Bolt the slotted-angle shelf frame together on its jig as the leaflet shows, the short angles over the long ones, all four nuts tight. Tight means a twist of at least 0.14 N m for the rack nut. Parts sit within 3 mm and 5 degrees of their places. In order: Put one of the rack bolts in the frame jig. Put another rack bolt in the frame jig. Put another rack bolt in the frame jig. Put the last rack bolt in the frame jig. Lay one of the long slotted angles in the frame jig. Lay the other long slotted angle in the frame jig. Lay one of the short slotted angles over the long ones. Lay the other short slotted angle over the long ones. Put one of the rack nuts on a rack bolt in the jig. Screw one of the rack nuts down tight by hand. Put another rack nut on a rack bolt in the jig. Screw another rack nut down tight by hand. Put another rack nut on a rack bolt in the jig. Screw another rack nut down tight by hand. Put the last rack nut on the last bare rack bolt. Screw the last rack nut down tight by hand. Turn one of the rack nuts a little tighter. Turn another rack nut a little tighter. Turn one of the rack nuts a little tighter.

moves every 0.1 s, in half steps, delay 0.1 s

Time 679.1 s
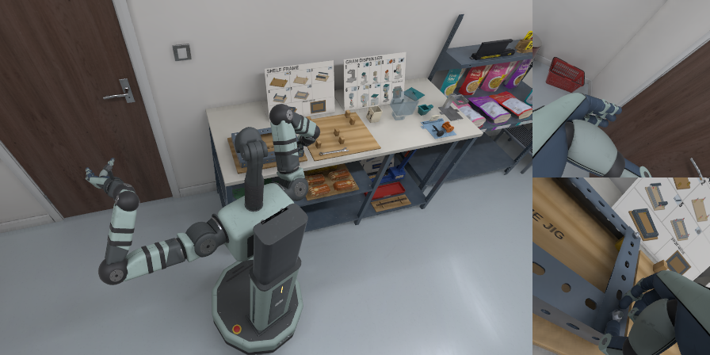C550 R557800548500600500497500600010t514523590i514555591m506536562r492534555e524704497 L358726448478505597591466522081t513510603i518411604m503411605r489410602e388748358

R501500498
hold
R503498499500498500500
R503498499500494500500
R503498499500494500500
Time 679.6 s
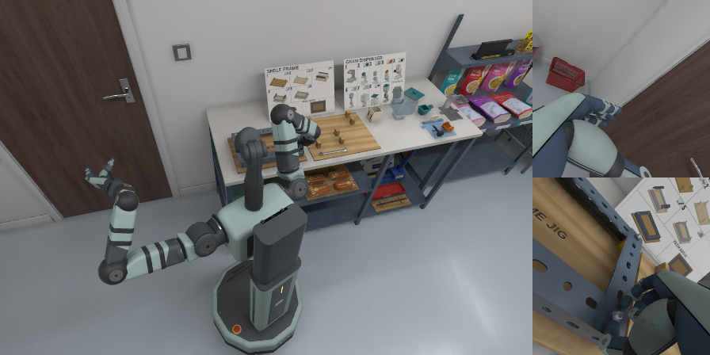C550 R557800548500600500495500600010t514523591i514556591m506536562r492534555e524703497 L358726448478505597591466522081t513510603i518411604m503411605r489410602e388748359

hold
hold
R501502498500496500500
R501504498500492500500
R500504500
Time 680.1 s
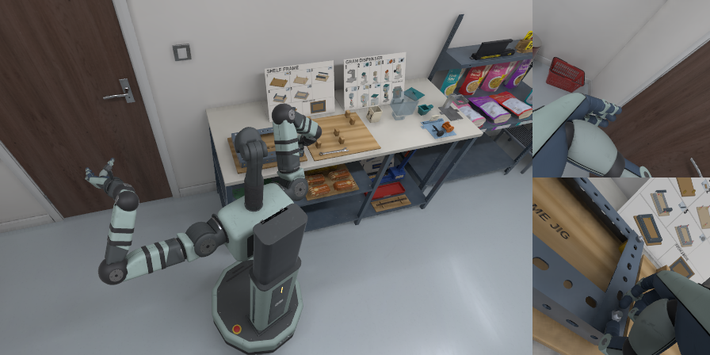C550 R557800548500600500491500600010t514523591i514556591m506536562r492534555e526703497 L358726448478505597591466522081t513510603i518411604m503411605r489410602e388748359

R500504500
R501504498
R501506498
R503506499499500502500
Ri500500501
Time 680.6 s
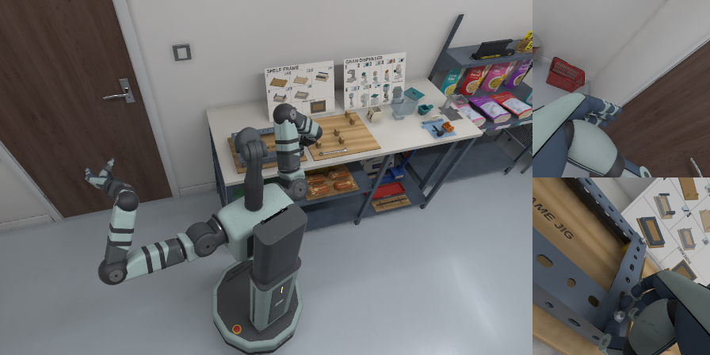C550 R557800548500600500489500599010t514523590i515555591m506536562r492534555e527703498 L358726448478505597591466522081t513510603i518411604m503411605r489410602e388748359

hold
Ri500501502
hold
R501510498
R501514498
R501516498
hold
Rt501500501i499502503
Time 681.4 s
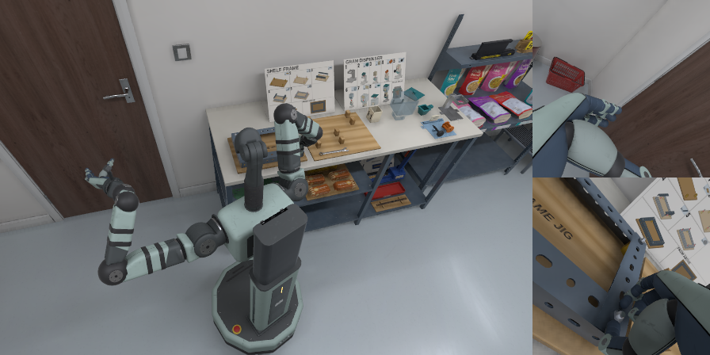C550 R557800548500600501489499599010t514523590i515555591m506536562r492534555e528704498 L358726448478505597591466522081t513510603i518411604m503411605r489410602e388748359

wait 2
R501518496t501503501i500498502
R501520496t500504501i500496502
R501522496i500496501
R503524499t500499501i500497501
R503524499i500497502
Ri500497502
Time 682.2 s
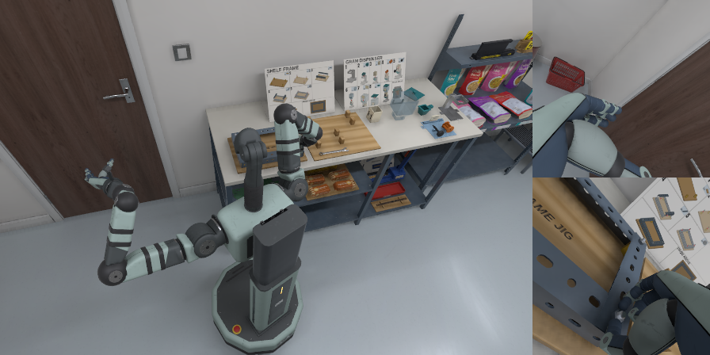C550 R556801548500600501489499599006t514525589i515551590m506536562r492534555e528704499 L357726448478505597591466522081t513510603i518411604m503411605r489410602e388748359

R501524496
R501526496i500497502
hold
hold
Ri500497502
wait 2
Rt501503500i500499500
R502524494t501509497i501494497m500500498r500500498
Rt502515494i502488493m500500497
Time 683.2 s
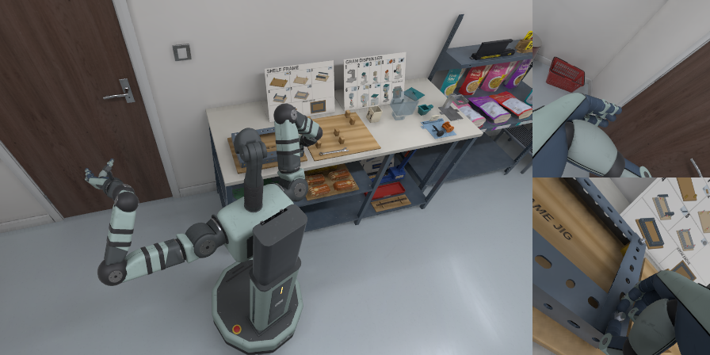C550 R556801549500600502489498599005t514524589i516547590m506536562r492534555e528704499 L358726448478505597591466522081t513510603i518411604m503411605r489410602e388748359

R503524497t502515494i503486493r500500497
Rm500500497
R501526498m500500497r500500498
Rr500500498
hold
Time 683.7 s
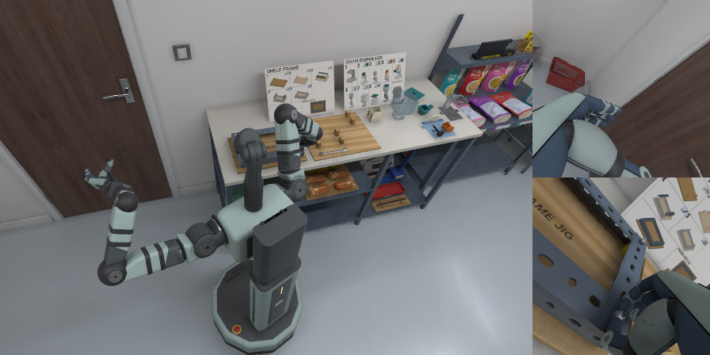C550 R556801548500600502489498599004t514526589i516549589m506536558r492534552e528704499 L358726448478505597591466522081t513510603i518411604m503411605r489410602e388748359

Rm500500497r500500498
hold
Rr500500498
R503524499
Rm500501499r500501498
R503526499496508499500
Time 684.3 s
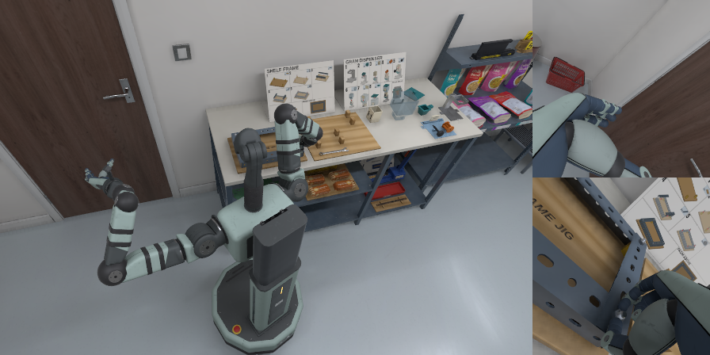C550 R556801548500600501489499599004t514526589i516549589m506536554r492534549e528704499 L358726448478505597591466522081t513510603i518411604m503411605r489410602e388748359

R503526499494520500500
R503526497494528500500
R505526497492530499500t503515493r500501499
R505526497492532499500
R505526497492534499500
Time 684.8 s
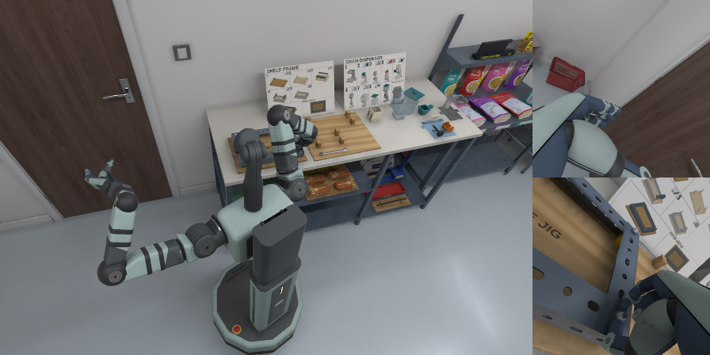C550 R556801548499600499507501600004t512526589i516549589m506537553r492536547e522705498 L357726447478505597591466522081t513510603i518411604m503411605r489410602e388748359

R505526497494526500500
R507526498494514500500
hold
hold
Rt511514493
Rt511509496i502491496
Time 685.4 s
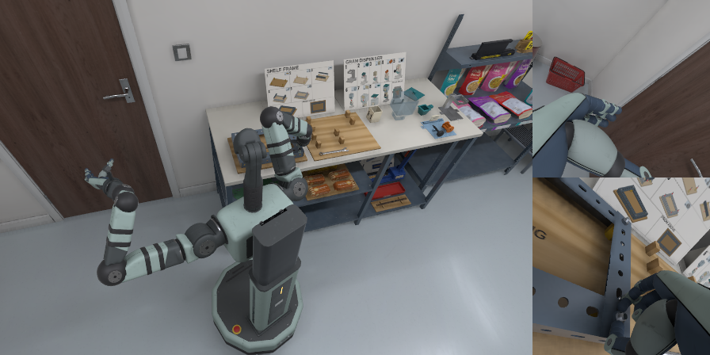C550 R556801548499600498521502598004t510526589i516549589m506537553r492536547e515706497 L357726448478505597591466522081t513510603i518411604m503411605r489410602e388748359

hold
R505526497
Rt510509497
Rt510509497
hold
hold
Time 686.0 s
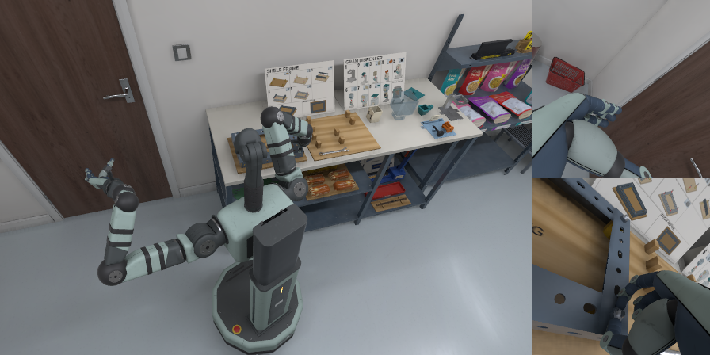C550 R557801548500600497521503598005t515526589i519548589m506537553r492536547e515707497 L358726448478505597591466522081t513510603i518411604m503411605r489410602e388748359

hold
R499526497495504503500
R499526497492506504500
R499526497491508503500
R499526497489510503500
hold
R499528497
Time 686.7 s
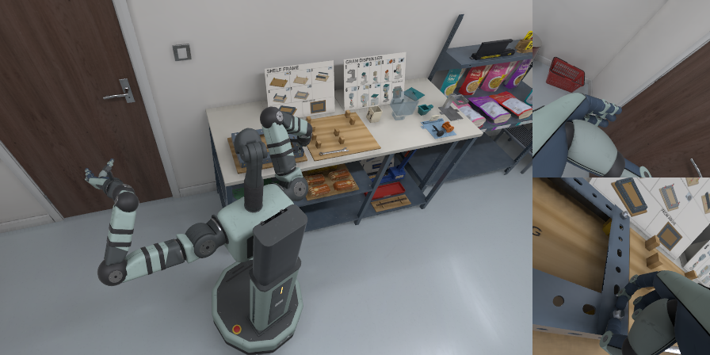C550 R557801548498600494525506597005t515526590i519548589m506537553r492536547e514707497 L358726447478505597591466522081t513510603i518411604m503411605r489410602e388748359

R499528497493504502500
Rt510506498
Rt510506498
Rt510506498
R502526494i499495498
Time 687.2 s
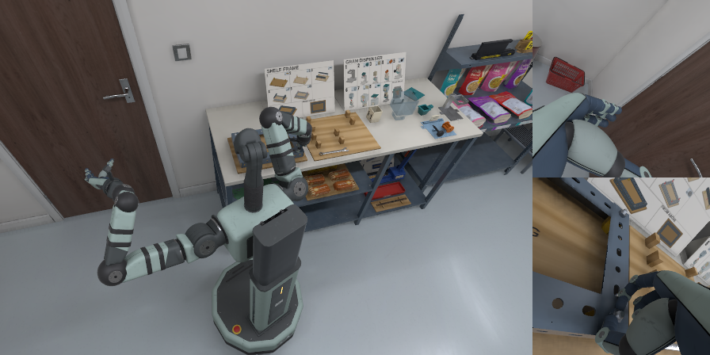C550 R557801548498600494526507596004t522526589i519547588m506537553r492536547e514707497 L358726448478505597591466522081t513510603i518411604m503411605r489410602e388748359

R503526491t504503499
R504526487496500501500t503501499
R505526485t504500500
Rt504499500
Rt504499500i500499501
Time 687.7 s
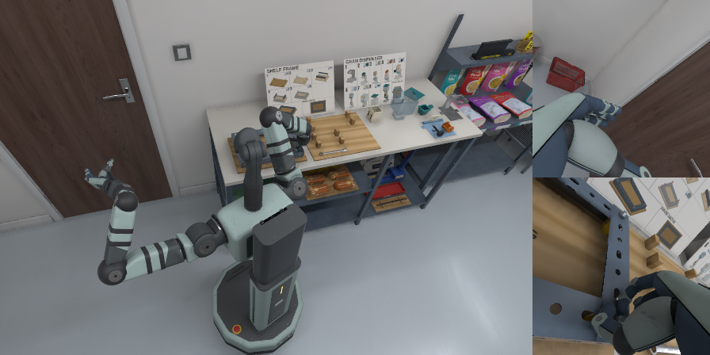C550 R557801549498600495526505596000t530531586i518544585m506537553r492536547e514707498 L357726448478505597591466522081t513510603i518411604m503411605r489410602e388748359

Rt504499499
Rt504500499
R504522487t501500500i500500501
R504518487t498500501i499500500
R504514487i500501500
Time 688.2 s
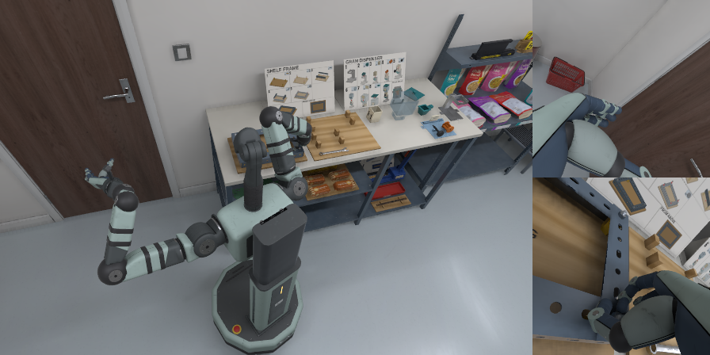C550 R557801549498600495526506596000t536531586i518544586m506537553r492536547e514707497 L357726448478505597591466522081t513510603i518411604m503411605r489410602e388748359

R506510489t498499500
R507508492t499498500
R507506492t499498500i500501500
Rt497496502i500503502m500500502r500499502
R504504493i499503502
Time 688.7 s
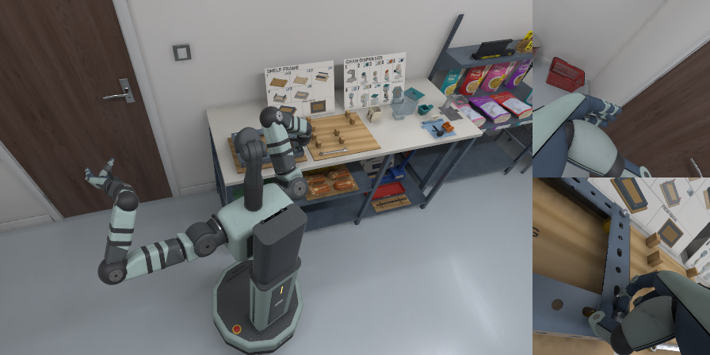C550 R557801548497600493526507596001t533529586i519548586m506537553r492536547e514706497 L358726448478505597591466522081t513510603i518411604m503411605r489410602e388748359

R504502495t497497501i499503502
R505502497
R504502499
Ri500501501
hold
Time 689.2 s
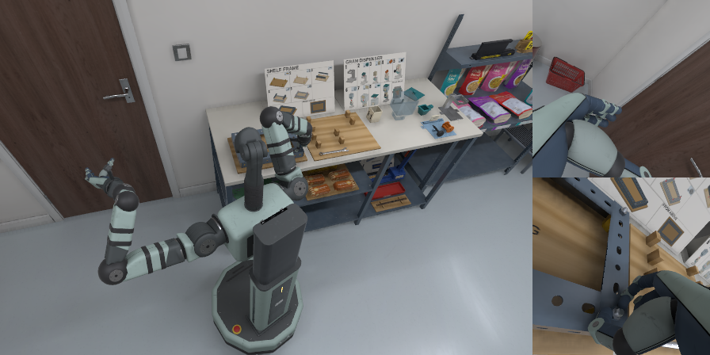C550 R558801548497600492527508596006t529525588i518551588m506537555r492535549e514706496 L358726448478505597591466522081t513510603i518411604m503411605r489410602e388748359

Ri500500501
hold
R503500499t500499500i500501500
Ri500502500
R502498501
hold
R503496499t498499501i500501501m500499501r500500501
Rt492498502i499502502m500499504r500499504
R501500498t492497503i498503503m500500505r500499505
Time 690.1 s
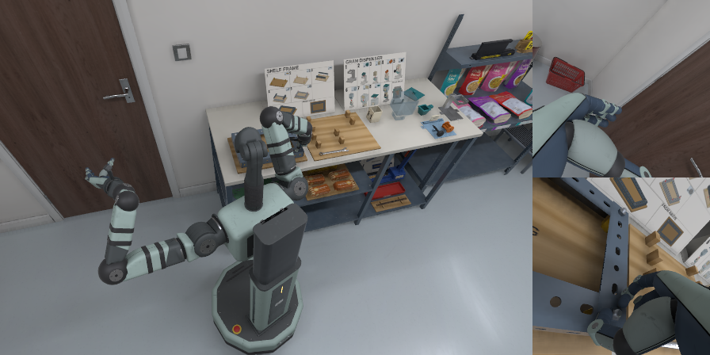C550 R558800548497600492527509596008t527524588i518553589m506537556r492535550e514706496 L358726448478505597591466522081t513510603i518411604m503411605r489410602e388748359

Rt490498502i498503502m500500505
Rt493499501i498503501r500500503
Rt494499500i499502501
Ri499502501
R504502499i498502501
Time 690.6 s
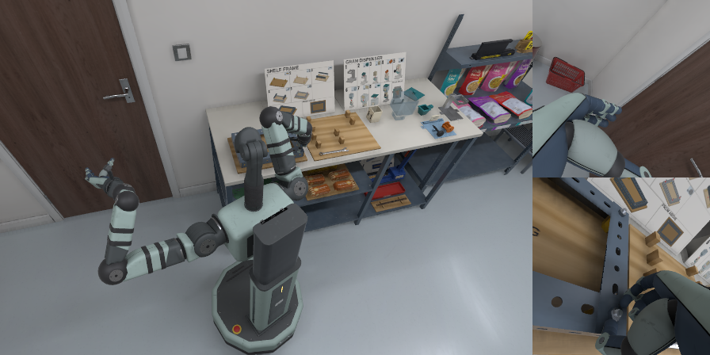C550 R557800548497600492527508596012t516522590i515556591m506537561r492534555e514706496 L358726448478505597591466522081t513510603i518411604m503411605r489410602e388748359

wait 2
Ri499502501
hold
R502502501500500500500t499501500i499500501m500500501r500500501
R500502500509492499500t499502500i500499500
R496500501516482497500t500506498i501495498m500500499r500500498
R497500501511468497500t501510496i502491496m500500497
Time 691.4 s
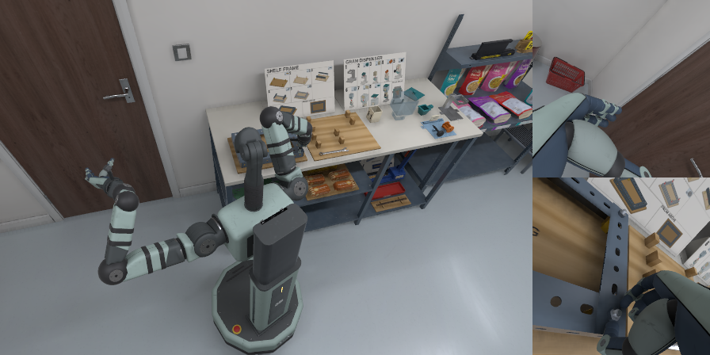C550 R557800548498600494525506597011t515522590i514556591m506537562r492534555e514706496 L358726448478505597591466522081t513510603i518411604m503411605r489410602e388748358

R500498500504458499500t500509497i501492497
R502500501502462501500t499497502i499504503m499500502r500500502
R503500503502472501500t499495502
R504500501500486500500i499506503m500500502
Rt500497501m500500501
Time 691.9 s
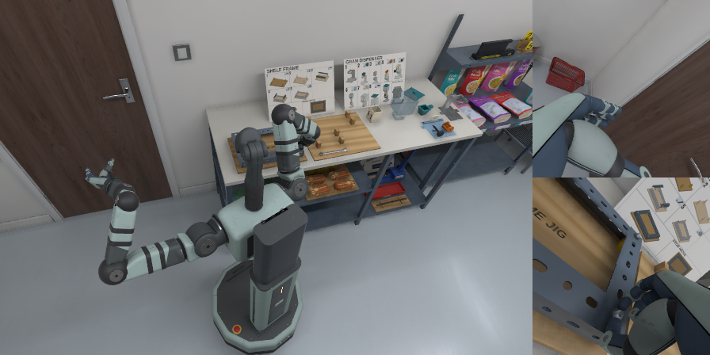C550 R557800548500600500493500600009t514524590i515555592m505536562r492534555e527703497 L358726448478505597591466522081t513510603i518411604m503411605r489410602e388748359

R501500498t500499500i500501500
Rt500501500
hold
hold
R501500498500498500500
R501500498500494500500
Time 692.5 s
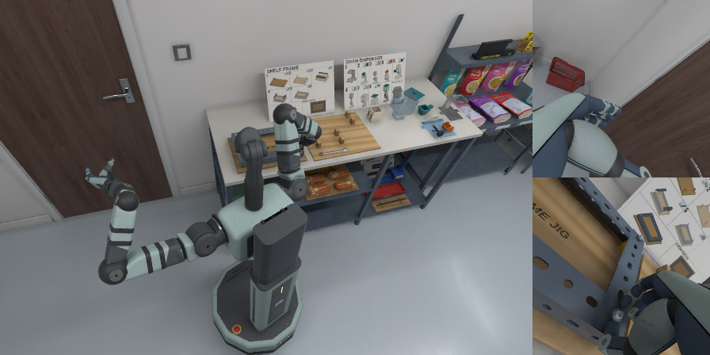C550 R557800548500600500493500600010t514523591i515556592m505536562r492534556e527703497 L358726448478505597591466522081t513510603i518411604m503411605r489410602e388748359

R500502500
R502504501
R501506498
R501506498
Ri499500501
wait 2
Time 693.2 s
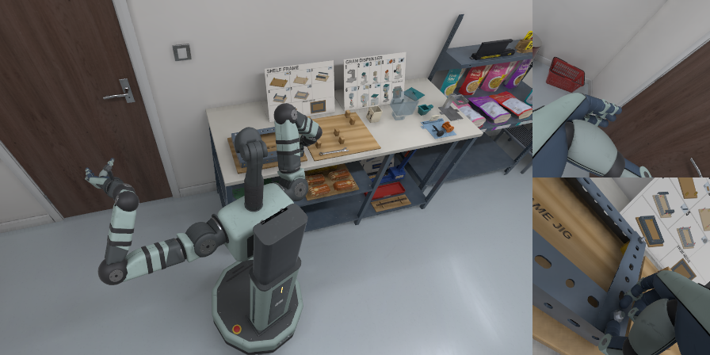C550 R557800548500600500490500600010t514524590i515555591m505536562r492534556e528703497 L358726448478505597591466522081t513510603i518411604m503411605r489410602e388748359

R503508499
R503512499t501499500
R501514498
R501516498i499501502
R501516496
Ri499502503
Rt501500502
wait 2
R501518496t501502501i500498502
R503520499t500504501i500496502
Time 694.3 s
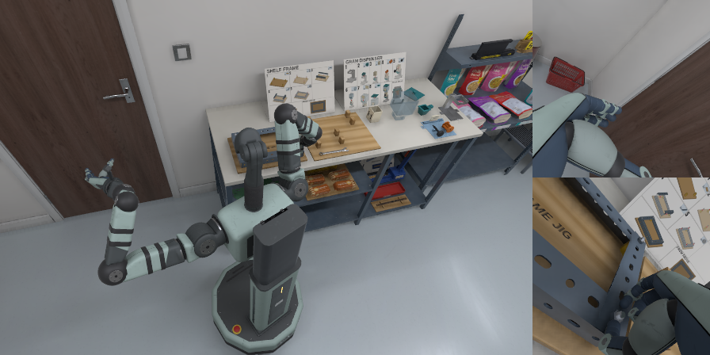C550 R557800548500600501490499600009t514524590i515555590m505536562r492534556e528703498 L358726448478505597591466522081t513510603i518411604m503411605r489410602e388748359

R501522498
R501524496t500499501
Ri500497502
Ri500497501
R503526497
Ri500497502
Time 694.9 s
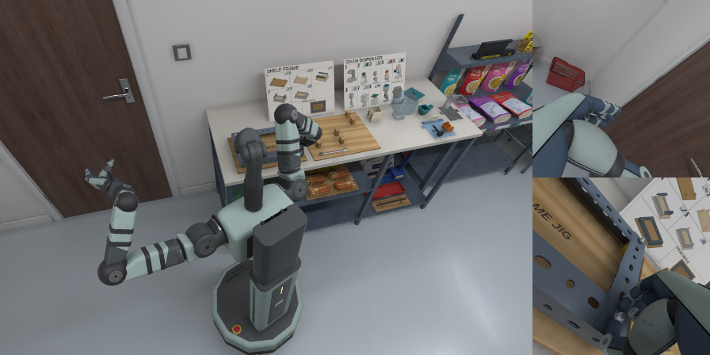C550 R556801549500600502490498600007t514524589i515551590m505536562r492534556e528703498 L358726448478505597591466522081t513510603i518411604m503411605r489410602e388748359

hold
hold
Ri500497502
hold
hold
Ri500497502
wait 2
Rt501505499i501497499m500500499r500500499
Rt502512496i502492496m500500497r500500497
Rt502517493i502487492
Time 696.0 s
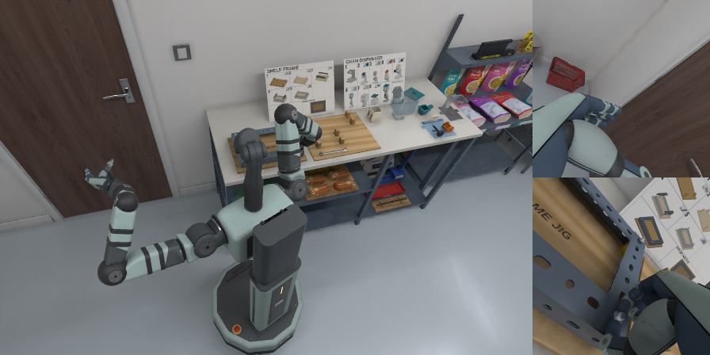C550 R557801549500600501490499600005t514524589i516547590m505536562r492534556e528703498 L358726448478505597591466522081t513510603i518411604m503411605r489410602e388748359

Rm500500497
Rm500500497r500500498
Ri501486493r500500498
hold
Rm500500497r500500498
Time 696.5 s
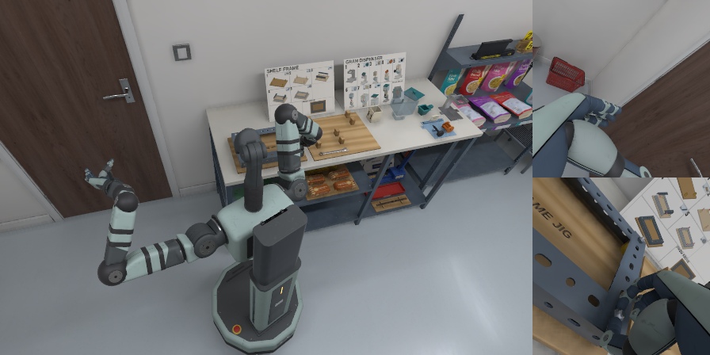C550 R557801548500600501490499600003t515526589i517548590m505536558r492534552e529703498 L358726448478505597591466522081t513510603i518411604m503411605r489410602e388748359

hold
hold
Rm500500498r500500498
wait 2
Rm500501499r500501499
R503526499496508501500
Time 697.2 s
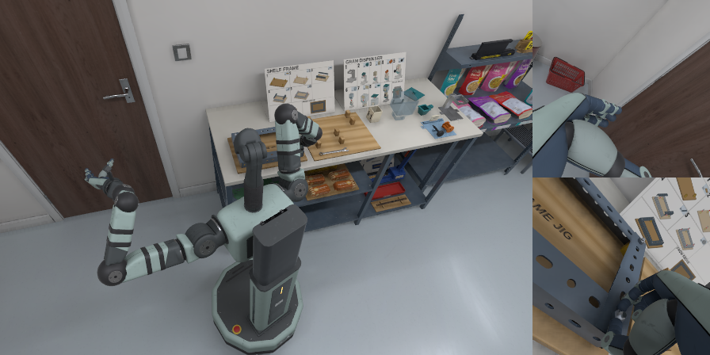C550 R556801548500600502490498599004t514526589i516548590m505536554r492534548e529703498 L358726447478505597591466522081t513510603i518411604m503411605r489410602e388748359

R503526499494520500500
R505526497492530499500
R505524497490534499500r499501499
R505526497489534501500
R505526497491534501500
